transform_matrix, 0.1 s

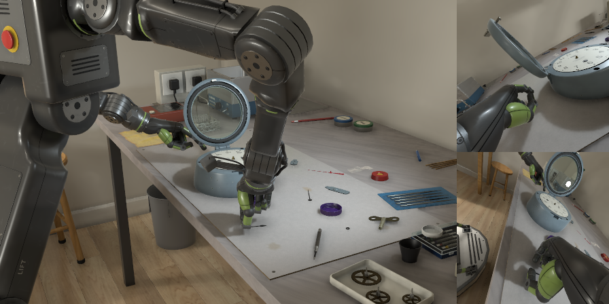R 240 -323 3, -7 8 -99, 77 64 0, 6, tips 17 32 106, 18 61 108, 6 44 74, -10 40 66, -22 39 59. L 449 42 26, 15 -34 -93, -83 47 -31, 0, tips 33 -78 94, 29 -110 122, 5 -40 64, -10 -38 59, -22 -37 54. Base. Camera -638 -989 554, 74 59 -33, 61 -79 -4
right matrix: -0.637 0.768 -0.070 0.240 0.764 0.641 0.076 -0.323 0.103 -0.005 -0.995 0.003; gripper: 0.006; thumb: 0.017 0.032 0.106; index: 0.018 0.061 0.108; middle: 0.006 0.044 0.074; ring: -0.010 0.040 0.066; little: -0.022 0.039 0.059
left matrix: -0.543 -0.826 0.150 0.449 -0.813 0.473 -0.339 0.042 0.209 -0.307 -0.929 0.026; gripper: 0.000; thumb: 0.033 -0.078 0.094; index: 0.029 -0.110 0.122; middle: 0.005 -0.040 0.064; ring: -0.010 -0.038 0.059; little: -0.022 -0.037 0.054
base: 0.000 0.000 0.000

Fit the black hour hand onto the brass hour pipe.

right matrix: -0.637 0.768 -0.070 0.237 0.764 0.641 0.076 -0.322 0.103 -0.005 -0.995 0.003; index: 0.017 0.062 0.108; middle: 0.006 0.043 0.074; little: -0.021 0.039 0.059
left matrix: -0.543 -0.826 0.151 0.448 -0.813 0.472 -0.340 0.042 0.209 -0.307 -0.928 0.026; middle: 0.005 -0.039 0.065; little: -0.022 -0.037 0.055
